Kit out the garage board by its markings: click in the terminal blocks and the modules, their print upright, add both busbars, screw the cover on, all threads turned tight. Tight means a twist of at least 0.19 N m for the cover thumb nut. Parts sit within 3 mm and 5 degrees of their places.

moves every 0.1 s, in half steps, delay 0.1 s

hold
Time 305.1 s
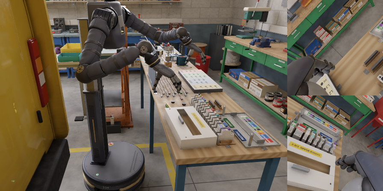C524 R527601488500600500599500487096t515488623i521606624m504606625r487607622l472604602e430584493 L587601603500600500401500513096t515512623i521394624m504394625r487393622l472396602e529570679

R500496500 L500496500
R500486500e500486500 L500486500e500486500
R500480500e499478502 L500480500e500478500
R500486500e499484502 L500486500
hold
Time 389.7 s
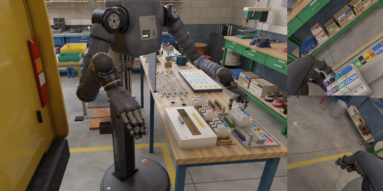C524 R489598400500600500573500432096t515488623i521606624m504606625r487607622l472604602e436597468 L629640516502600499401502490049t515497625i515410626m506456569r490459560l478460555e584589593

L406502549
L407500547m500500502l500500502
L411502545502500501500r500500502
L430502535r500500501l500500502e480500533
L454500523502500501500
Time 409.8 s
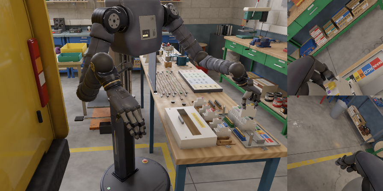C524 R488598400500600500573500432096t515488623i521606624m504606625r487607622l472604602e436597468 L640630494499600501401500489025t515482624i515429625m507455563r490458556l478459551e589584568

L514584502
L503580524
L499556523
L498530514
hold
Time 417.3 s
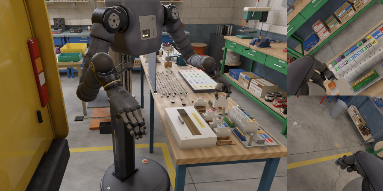C524 R489598400500600500573500432096t515488623i521606624m504606625r487607622l472604602e436597468 L613628521499600501400499490024t515481624i515428625m507456564r491459557l479459552e579591598

L566490425e527488423
L565492424r500499499
L565492424
L565492427
L564498428
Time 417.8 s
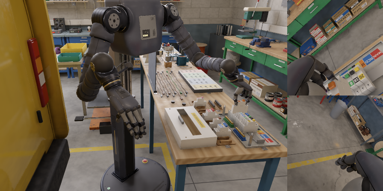C524 R489598400500600500573500432096t515488623i521606624m504606625r487607622l472604602e436596468 L631626500499600501400499490025t515481624i515428625m507455562r490458556l478458551e586588575

L556524437
L545554454498502499500
L527580481
L509588502e488506490
L499576510
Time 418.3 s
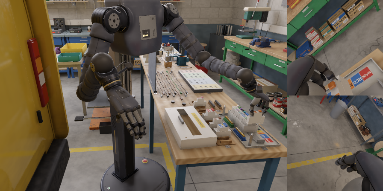C524 R489598400500600500573500432096t515488623i521606624m504606625r487607622l472604602e436596468 L645636485498600501400499491025t515481624i515428625m507455562r490458556l478458551e587582557

L499552510
L498526506
L497508503
hold
hold
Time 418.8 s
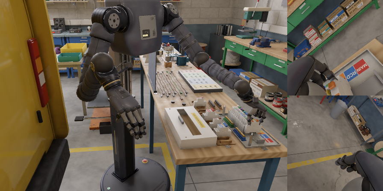C524 R489598400500600500573500432096t515488623i521606624m504606625r487607622l472604602e436596468 L645648487499600500400499491025t515481624i515428625m507455562r490458556l478458551e585584556

hold
L502502504498498499500
L501504508
L499506510500498497500
L499508504
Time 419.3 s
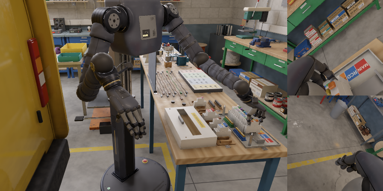C524 R489598400500600500573500432096t515488623i521606624m504606625r487607622l472604602e436596468 L645649488500600500400500490025t515481624i515428625m507455562r490458556l478458551e585584557

L499510502
L500510500
L499510502
L499510502
L497512503
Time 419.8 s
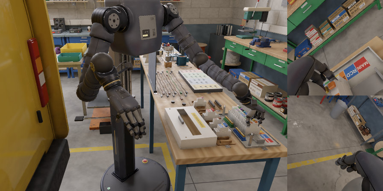C524 R488598400500600500573500432096t515488623i521606624m504606625r487607622l472604602e436596468 L645651488501600500401501490025t515481624i515429625m507455562r490458556l478458551e584585557

L497516503
L497520503
L497524503
L496528505
L495532506
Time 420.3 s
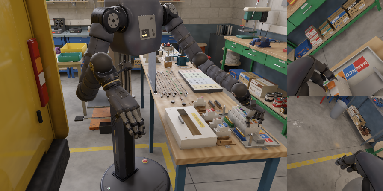C524 R488598400500600500573500432096t515488623i521606624m504606625r487607622l472604602e436596468 L644652488502600499401502490024t514481624i515428625m507455562r490458556l478458551e584585556

L495534506
L495538506
L494540508
L505504497500500500500
hold
